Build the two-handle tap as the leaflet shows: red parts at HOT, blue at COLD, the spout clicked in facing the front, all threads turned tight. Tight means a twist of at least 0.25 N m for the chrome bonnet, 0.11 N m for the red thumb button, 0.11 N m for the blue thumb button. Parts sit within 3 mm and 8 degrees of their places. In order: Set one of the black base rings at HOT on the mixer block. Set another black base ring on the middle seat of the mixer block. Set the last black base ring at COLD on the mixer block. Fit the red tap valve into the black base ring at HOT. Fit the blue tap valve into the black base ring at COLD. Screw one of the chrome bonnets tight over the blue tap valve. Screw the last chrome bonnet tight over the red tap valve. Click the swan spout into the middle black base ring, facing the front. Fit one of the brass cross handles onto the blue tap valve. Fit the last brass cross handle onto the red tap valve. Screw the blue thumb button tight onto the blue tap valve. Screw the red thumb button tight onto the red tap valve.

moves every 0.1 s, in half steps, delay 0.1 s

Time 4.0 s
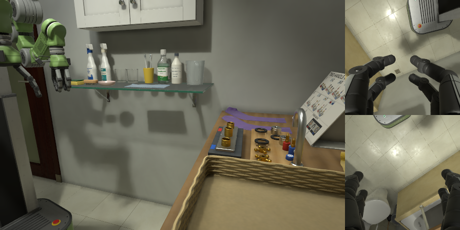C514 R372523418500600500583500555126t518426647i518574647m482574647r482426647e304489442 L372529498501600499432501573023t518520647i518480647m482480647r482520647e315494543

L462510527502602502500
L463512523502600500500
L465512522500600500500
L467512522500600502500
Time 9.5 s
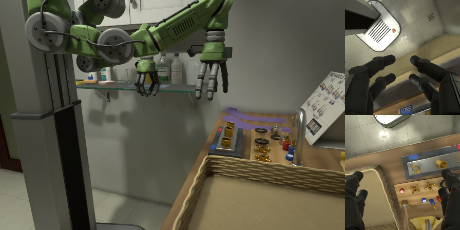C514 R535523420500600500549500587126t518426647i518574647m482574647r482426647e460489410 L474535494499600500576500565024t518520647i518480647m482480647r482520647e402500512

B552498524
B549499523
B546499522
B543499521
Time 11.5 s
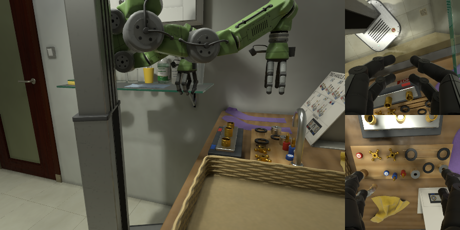C514 R589523439500600500534500594126t518426647i518574647m482574647r482426647e520489418 L516535501500600500564500577024t518520647i518480647m482480647r482520647e445501507

hold
hold
R495514505500506500500t500502500i500498500m500498500r500502500
R496536511500516500500t500508500i500492500m500492500r500508500e496522503
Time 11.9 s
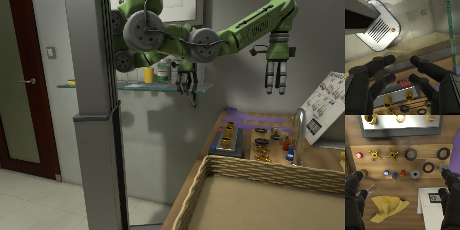C514 R589524439500600500534500594126t518426647i518574647m482574647r482426647e520489418 L517535501500600500564500577024t518520647i518480647m482480647r482520647e445501507

R497560517500528500500t500512500i500488500m500488500r500512500
R496578523500540500500t500511500i500489500m500489500r500511500e491544506
R497594527500550500500t500508500i500489500m500489500r500511500
R495606531500556500500t500505500i500489500m500489500r500511500
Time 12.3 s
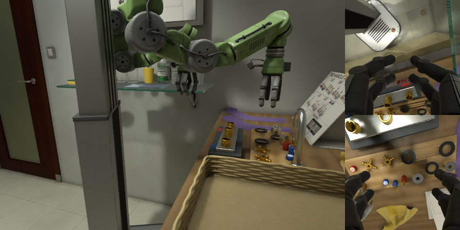C514 R588538443500600500555501583105t518439647i518560647m482560647r482440647e519496419 L517535501500600500564500577024t518520647i518480647m482480647r482520647e445501507

R495600527502550498500t500505500i500489500m500489500r500511500
R494590521502538498500t500506500i500489500m500489500r500511500
R494570513502520498500t500507500i500489500m500489500r500511500
R497546505502508498500t500508500i500489500m500489500r500511500
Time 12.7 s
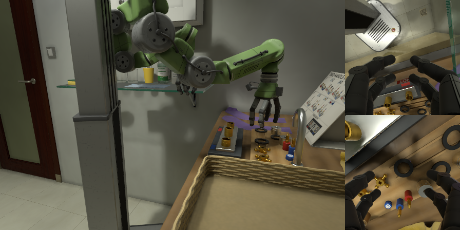C514 R588559449499600500579501561084t518447647i518547647m482547647r482453647e518507420 L517535501500600500564500577024t518520647i518480647m482480647r482520647e445501507

R498524500t500509500i500490500m500490500r500510500
Rt500509500i500495500m500495500r500505500
Rt500509500i500496500m500496500r500504500
Rt500504500
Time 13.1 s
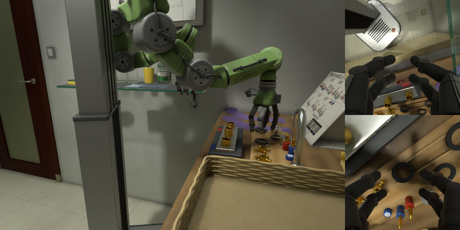C514 R588563449500600500580500560063t518458647i518537647m482537647r482463647e517510420 L516535501500600500564500577024t518520647i518480647m482480647r482520647e445501507

Rt500512498i500479495m500479495r500521495
Rt500502500i500499500m500499500r500501500
R498508500t500502500
R498522500498498500500
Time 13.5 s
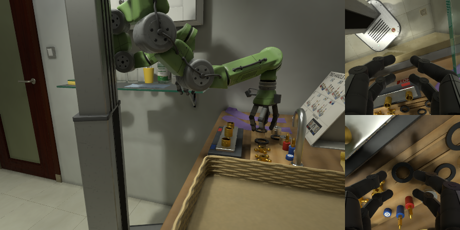C514 R588564449500600500580500560046t518466646i518528646m482528646r482472646e517510420 L517535501500600500564500577024t518520647i518480647m482480647r482520647e445501507

R498536500
R500542500
R500538500
R498530498
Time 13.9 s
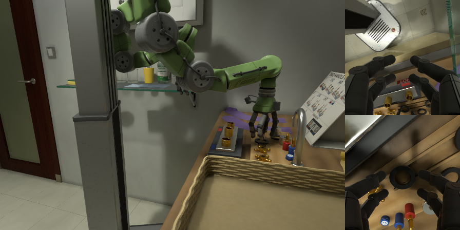C514 R588572449500600499580501561053t518465647i518534647m482534647r482466647e517511420 L517535501500600500564500577024t518520647i518480647m482480647r482520647e445501507

R498516498
hold
hold
Rt500502500i500498500m500498500r500502500
Rt500507500i500492500m500492500r500508500
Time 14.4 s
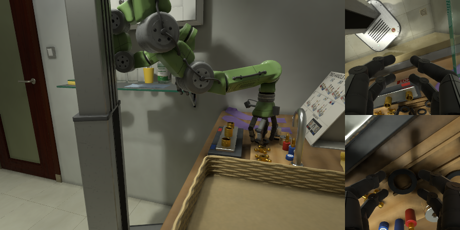C514 R588575449500600500580500561053t518465647i518534647m482534647r482466647e517512420 L516535501500600500564500577024t518520647i518480647m482480647r482520647e445501507

Rt500512500i500487500m500487500r500513500
Rt500509500i500492500m500492500r500508500
Rt500505499i500493498m500493498r500507498
Rt500505498i500491497m500491497r500509497
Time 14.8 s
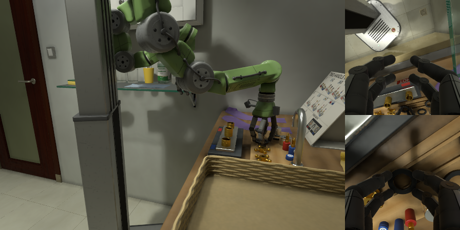C514 R588575449500600500580500561032t518476647i518524647m482524647r482476647e517512420 L517535501500600500564500577024t518520647i518480647m482480647r482520647e445501507

Rt500506498i500490497m500490497r500510497
R498496498t500506499i500490498m500490498r500512497
R498492498t500506499i500488497m500489497r500513497
R498482500t500507498i500487496m500487496r500515496
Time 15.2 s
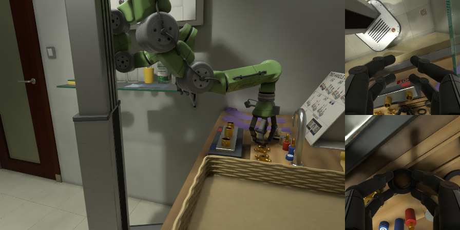C514 R588574449500600499580500561028t519478646i518523647m482522646r482476647e517512420 L517535501500600500564500577024t518520647i518480647m482480647r482520647e445501507

R496470501502500500500
R486456511502496500500t500506498i500489497m500490497r500513496
R474446523500488500500
R457444544500476500500t499507498i500488496m500488496r500514496e479486510
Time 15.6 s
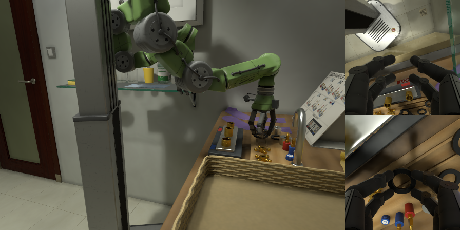C514 R586567451500600501578499562028t519478646i518523647m482522646r482476647e516511420 L517535501500600500564500577024t518520647i518480647m482480647r482520647e445501507

R439448559500464500500t499508498i500486496m500486496r500516495
R429454569500456500500t499509497i500484495m500485495r500517494
R426458574500452502500
R435466566500456502500
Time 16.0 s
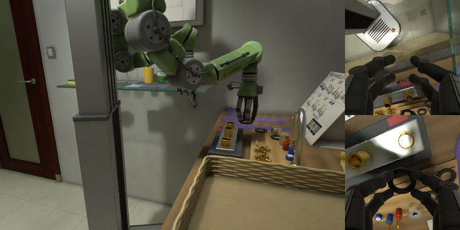C514 R573556464501600501558499581028t519478646i518522647m482522647r482476647e510509422 L516535502500600500564500577024t518520647i518480647m482480647r482520647e445501507

R446480552500468502500
R464500535500480502500t499507497i500487495m500487495r500515495
R481520518t499506498i500489496m500490497r500513496
R491520506500498500500
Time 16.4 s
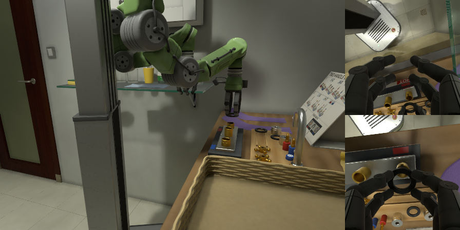C514 R563554474500600500540500592028t519478646i518522647m482522646r482476647e506508425 L516535502500600500564500577024t518520647i518480647m482480647r482520647e445501507

R496508501
hold
hold
R500516498500498502500
R500532498
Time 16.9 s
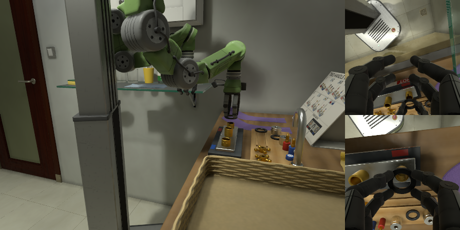C514 R563556475500600500540500592028t519478646i518522647m482522646r482476647e506509425 L516535501500600500564500577024t518520647i518480647m482480647r482520647e445501507

R500540498
R500540500
R498536498
R498530498
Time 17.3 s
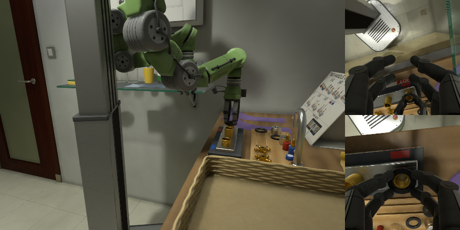C514 R563564475499600500539500592028t519478646i518522647m482522646r482476647e506511425 L516535502500600500564500577024t518520647i518480647m482480647r482520647e445501507

R498516498
hold
R498500498
hold
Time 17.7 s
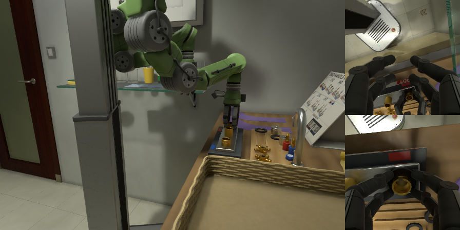C514 R563568475499600500539500592028t519478646i518523647m482522646r482476647e505512425 L516535502500600500564500577024t518520647i518480647m482480647r482520647e445501507

Rt500506498i500489497r500512496
Rt500501499i500495498m500495498r500507498
Rt500493500i500505499m500505499r500497499
Rt500488501i500511500m500512500r500490500
Rt500488501i500513501m500514501r500488500
Ri500509500m500509500r500492500
Ri500504500m500504500
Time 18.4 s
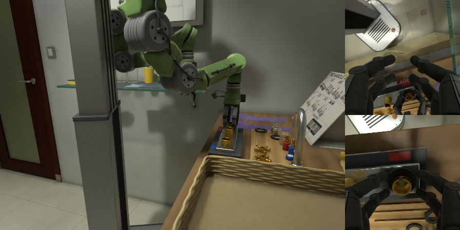C514 R563568475499600500539500592050t519467647i518533647m482533647r482467647e505512424 L516535502500600500564500577024t518520647i518480647m482480647r482520647e445501507

Ri500501500m500501500
R500496498
R500482500
R504464499
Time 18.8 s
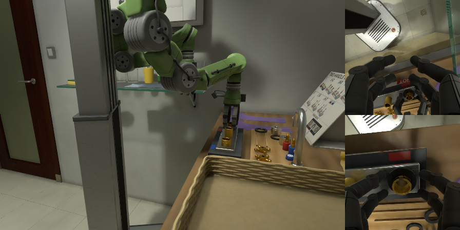C514 R563567475499600500539500592054t519465647i518535647m482535646r482465646e505512424 L516535502500600500564500577024t518520647i518480647m482480647r482520647e445501507

R518452501500506500500
R535452504500514500500
R565464511500526500500
R588480515500538500500
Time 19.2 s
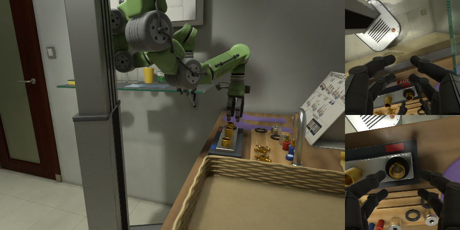C514 R569558475499600501545500589054t519465647i518535647m482535646r482465646e509509427 L516535501500600500564500577024t518520647i518480647m482480647r482520647e445501507

R605494520500546500500
R609502521500550498500
R597510519500542498500
R578516515502532498500
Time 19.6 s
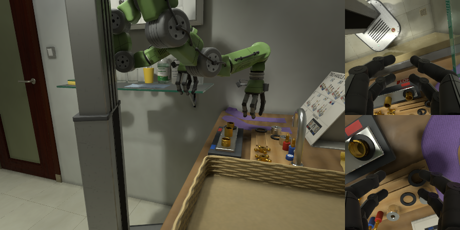C514 R591558480499600500572501569054t519465647i518535647m482535646r482465646e526501435 L517535502500600500564500577024t518520647i518480647m482480647r482520647e445501507

R546526508502518498500
R519530503502508498500
R504522499
R500508498
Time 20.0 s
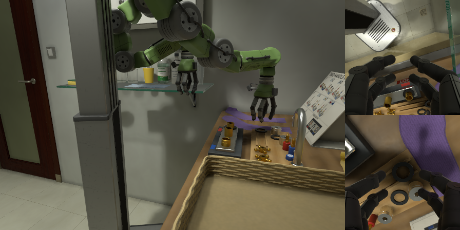C514 R600563482499600500580501560054t519465647i518535647m482535646r482465646e536494440 L517535502500600500564500577024t518520647i518480647m482480647r482520647e445501507

hold
hold
hold
R498512500
R498526500
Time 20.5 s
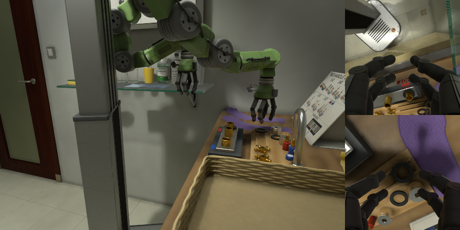C514 R600564482500600500580500560054t519465647i518535647m482535646r482465646e536494440 L517535502500600500564500577024t518520647i518480647m482480647r482520647e445501507

R498538498
R498542498500500498500
R498536498
R496526499
